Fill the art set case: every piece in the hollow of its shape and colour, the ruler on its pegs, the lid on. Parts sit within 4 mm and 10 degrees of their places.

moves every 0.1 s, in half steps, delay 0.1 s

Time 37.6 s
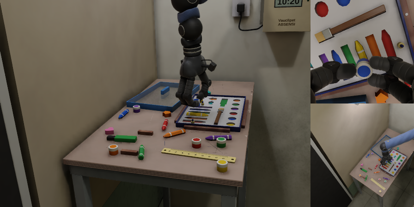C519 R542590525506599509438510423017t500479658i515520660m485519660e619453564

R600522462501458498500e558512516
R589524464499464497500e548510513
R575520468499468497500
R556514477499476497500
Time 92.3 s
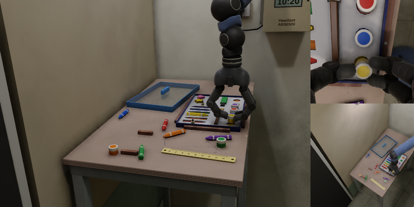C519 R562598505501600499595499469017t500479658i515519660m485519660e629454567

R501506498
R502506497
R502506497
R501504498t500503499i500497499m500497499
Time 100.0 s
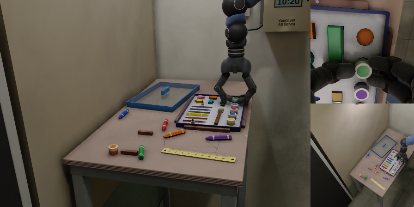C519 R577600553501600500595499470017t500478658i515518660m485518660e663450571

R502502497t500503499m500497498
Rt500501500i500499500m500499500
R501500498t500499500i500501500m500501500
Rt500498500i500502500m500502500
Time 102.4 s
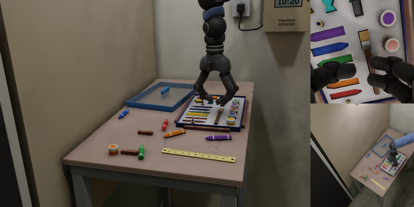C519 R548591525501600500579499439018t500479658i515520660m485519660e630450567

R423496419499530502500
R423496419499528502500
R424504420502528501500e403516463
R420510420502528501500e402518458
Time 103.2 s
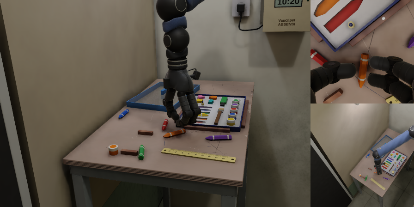C519 R516596493500600500548500412018t500479659i515520660m485520660e591458551

R483504481
R493498491499502502500
hold
hold
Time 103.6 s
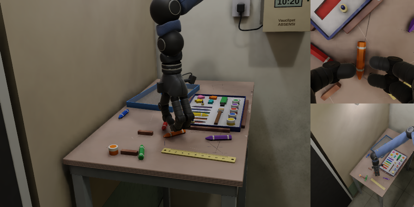C519 R514597490500600500545500411018t500479659i515520660m485520660e589459550

R501508498
R500520500
R502520501
R503516499
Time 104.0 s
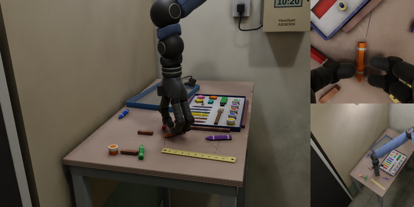C519 R514600491500600500546500411018t500479659i515520660m485520660e588462549

R501512498
R499508497t500505500i500495500m500496500
R501504498m500495500
R502502497t500505500i500494500m500495500
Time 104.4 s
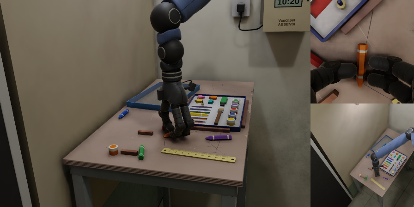C519 R514603491500600500546500411011t500483659i515517661m485517660e588463549

Rt500504500i500494500m500495500
Rt500503500i500494500m500495500
Rt500499499i500499499m500499499
Rt500501498i500498498m500499499
Rt500504497i500497497m500498498
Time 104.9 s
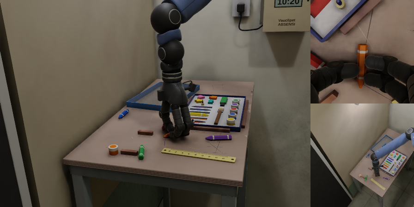C519 R514603491500600500546500411007t500483659i515513661m485513660e588463549

R501492498
R503482499t500505497i500496498m500497498
R509472508500508500500
R517464522500518500500t500505497
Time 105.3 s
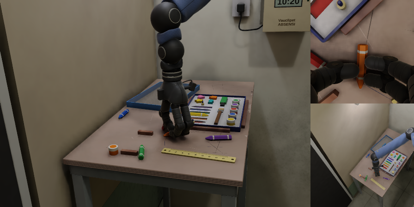C519 R514601491500600500545500411007t500484659i515513660m485513660e590462550

R531456542502532501500e547474530
R543456556500544500500
R553478571500556500500
R558504579501562498500
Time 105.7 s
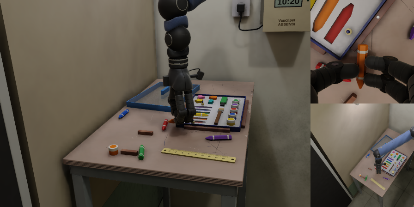C519 R522593502499600500518500402007t500484659i515513660m485513660e604458558

R554518574501558498500
R545520562500550500500e558508520
R533514546500536500500
R523508528501522498500
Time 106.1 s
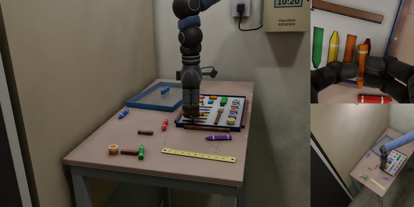C519 R533597518500600500477500403007t500484659i515513660m485513660e617459563

R513502510501512498500
R504498500502504501500
hold
hold
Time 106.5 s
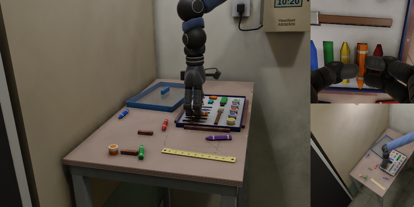C519 R535598521500600500469500405007t500484659i515513660m485513660e619460563

R501498498
R500500500
R498500499
R499500497t500504498i500497499m500498499
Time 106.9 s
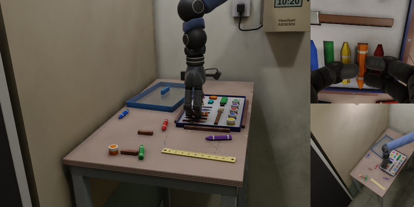C519 R535599521500600500469500405007t500484659i515513660m485513660e619460563

R499500497t500501500i500499500m500499500
R501502498t500499500i500501500m500501500
Rt500498500i500502500m500502500
Rt500497500i500503500m500503500
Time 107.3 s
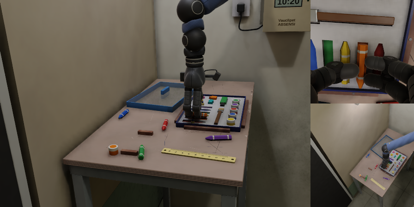C519 R534600521500600500469500405008t500483659i515514660m485514660e619461563

hold
Ri500503500m500502500
hold
R502494497t500496500i500506500m500505500
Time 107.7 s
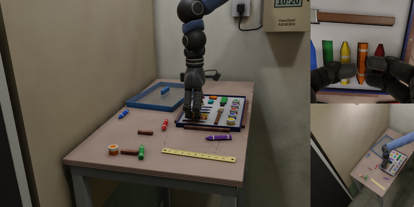C519 R534600521500600500469500405013t500481659i515517660m485517660e619461563

R502488497t500487500i500513500m500513500
R499478495500502500500t500482503i500520506m500521506
R491468483500510500500t500482512i500520516m500521516
R482460464500520500500t500482517i500514514m500515514
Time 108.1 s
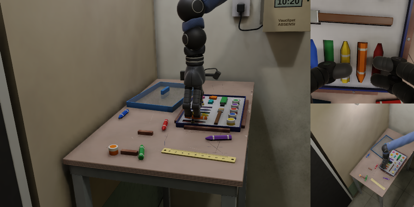C519 R534597520500600500468500405044t500466661i515533664m485533664e619459563

R469452442500534500500
R456450425501546498500i500507504m500506505e442496480
R446464407501554498500t500497502m500505503e417500467
R439480396500560500500t500500499
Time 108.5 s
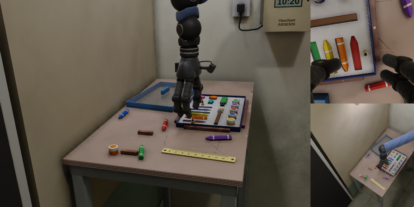C519 R526587507500600500442500419072t500451678i515546677m485546677e606458559

R438492393500564500500t500500499
R438496393500566500500
R442500393500564500500t500499500e411526442
R443506396502562501500e405504436
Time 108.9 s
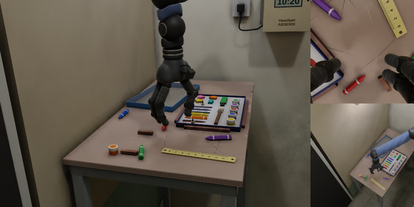C519 R512586483500600500410500456075t500451677i515548678m485548678e586464547

R448512408502554501500e417498441
R458516426500544500500e439516450
R472514446499532502500e461524463
R484508467499520502500e478516478
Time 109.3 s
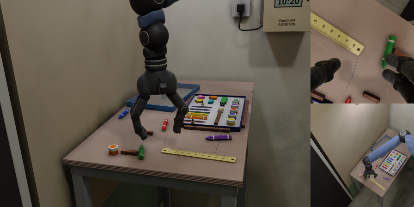C519 R501590465501600500400501493075t500450677i515548678m485548678e571466535

R493500484499510502500
hold
hold
hold
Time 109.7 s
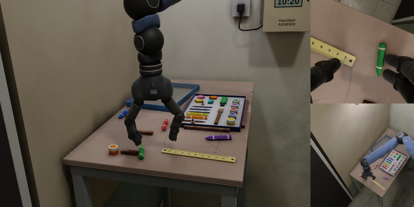C519 R499590462500600500400500500075t500450677i515548678m485548678e569466534

R501502498
R500506500
R502508501
R502510501
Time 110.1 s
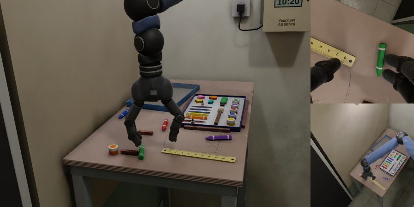C519 R499592462500600500400500500075t500450677i515548678m485548678e570467534

R501512498
R502514497
R502514497
R502512497
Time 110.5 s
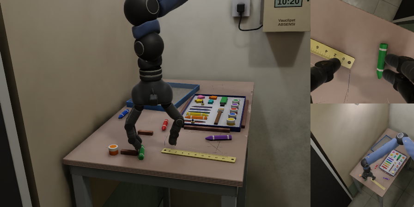C519 R499595463500600500400500499075t500450677i515548678m485548678e570469533

R501506498
R501502498
R505500499
R513500498
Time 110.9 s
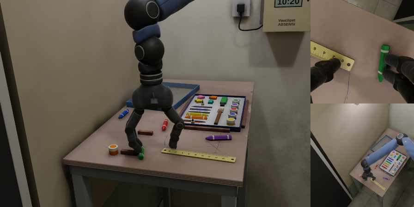C519 R499597463500600500400500499075t500450677i515548678m485548678e570470533

R523500497
R529500499i500499500
R532500498
R530500497
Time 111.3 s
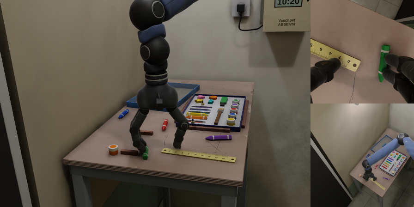C519 R504597463499600500400499500075t500450677i515549678m485548678e573471536

R524500495e506498506
R517500499
R508494498
R499488497t500504496i500495497m500496497
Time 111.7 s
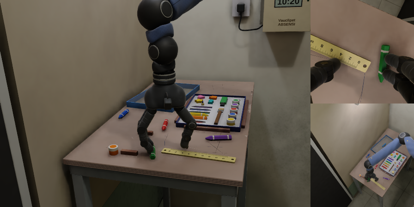C519 R508597463499600500400499499075t500450677i515548678m485549678e574470537

R497480498t500509490i500488485m500488485
R498470499t500512485i500487483m500487483
R503458499t500512486i500490487m500489487
R504452498t500508492i500490495m500490495
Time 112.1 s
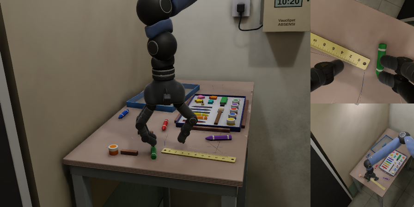C519 R507592463500600500400500500050t500462664i515534663m485535663e574467538

R502456497i500490499m500490499e498472503
R499462497t500503499i500494499m500494499e493464500
R499476497t500504500i500496500m500495500e494476499
Rt500506500
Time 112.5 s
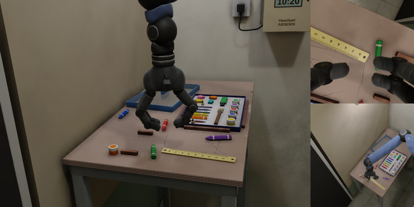C519 R507583463500600500400500500034t500469658i515525660m485525660e574460539

Rt500503500i500500499m500500499
Rt500504499i500499499m500499499
R502500497t500503500i500496500m500496500
R502514497t500504500
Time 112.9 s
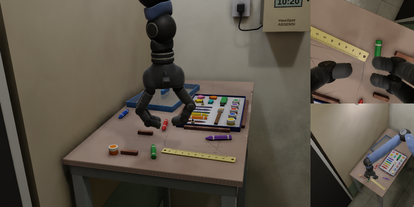C519 R507583463500600500400500499027t500474658i515524659m485523660e574460539

R500528496t500504500
R492536493501500503500t500501500i500499500m500499500
R483538490500500507500t500502499i500498499m500498499
R473534484500500512500t500499500i500499500m500499500
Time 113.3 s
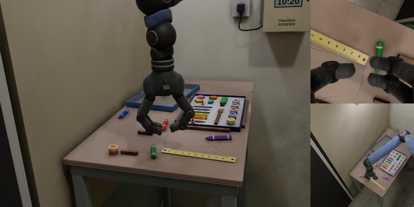C519 R506590462499600500400499499020t500477658i515520660m485520660e573466537

R464524478500500516500t500501499i500498499m500498499e495516492
R467514481501500514500t500501501i500500501m500501501e493512491
R478508487501500510500
R491502492
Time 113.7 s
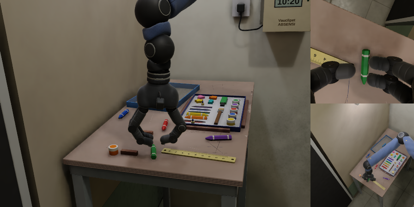C519 R498596459490599500401490499018t500478658i515519660m485519660e571469535

hold
hold
hold
R498508499499498502500
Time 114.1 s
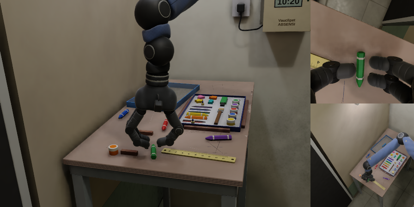C519 R498596458488599500401488499018t500479659i515519661m485520661e571469535

R497518501
R498522499502498501500
R499520497
R502516497
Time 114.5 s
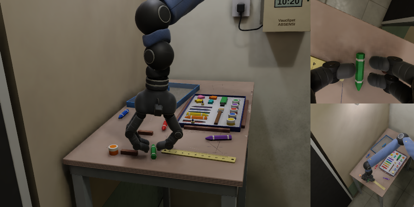C519 R497600458488599500401488498018t500479659i515519661m485520661e571472534

R504512498500500500500t500504500i500495500m500495500
R503508499t500505500
R501502498t500505500i500494500m500494500
Rt500504500i500494500m500494500
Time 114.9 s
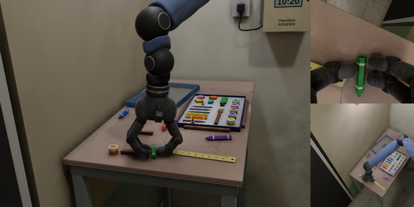C519 R497603459488599500401488498012t500482659i515516661m485516661e571473534

Rt500500499i500494500m500494500
Ri500499499m500499499
Rt500502498i500499498m500499498
hold
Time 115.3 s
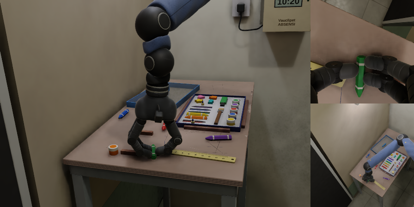C519 R497603459488599500401488498007t500482659i515512661m485512661e571473534

R501492498t500504499i500498499m500498499
R503482499i500497499m500497499
R508472510500494500500t500504498e507480511
R518466525501486498500t500505497i500496498m500496498
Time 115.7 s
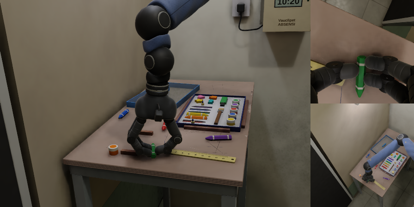C519 R497601459488599500401488497007t500484659i515513660m485513660e572471535

R530458543501478498500
R541452560501470498500
R552466577501464498500e570462558
R557484588500458496500e576466557
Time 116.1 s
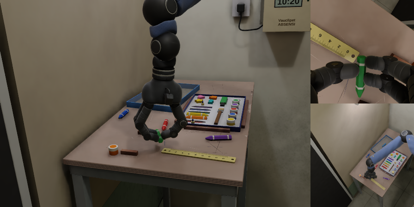C519 R505592471489599499403489478006t500484659i515513660m485513660e584462546

R561494590500454496500e582478554
R559496593501454498500e586478551
R561498592501456498500
R561496590499456497500
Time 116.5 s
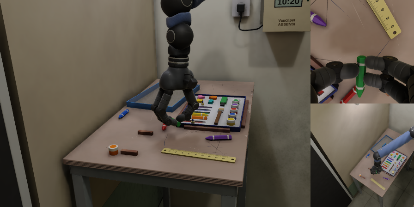C519 R518592492491600496416490446006t500484659i515513660m485513660e603457557

R561496592499454497500
R561498592499454497500e581480532
R560498591501456498500e577480527
R557500588500456500500e573486522
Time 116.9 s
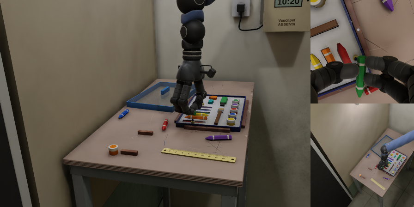C519 R531592513494600493440491421006t500484659i515513660m485513660e622453565

R552510580500460500500e558494516
R545522569500466500500e545502511
R532524547500476500500e525504505
R524522530501484498500e511508502
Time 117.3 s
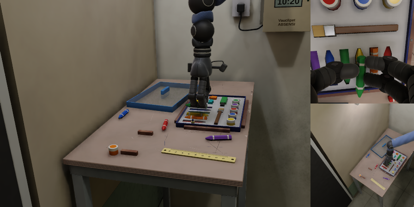C519 R542595530496600491465490407006t500484659i515513660m485513660e632452568

R511514513e504510500
R503506502e498508499
R499500497502500501500e500502500
hold
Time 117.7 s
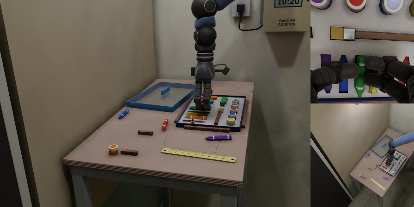C519 R544599533497600491469491405006t500484659i515513660m485513660e633453568

hold
R502496497500500500500
hold
R500500500
R497502501
